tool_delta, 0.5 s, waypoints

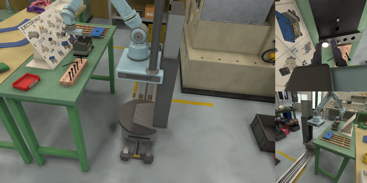R -436 661 1370, 0 100 0, 99 0 -13, 24. Base. Camera 1597, 3 63 78, 100 -4 0

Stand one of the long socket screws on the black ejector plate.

R494503469500500495500 B500500500
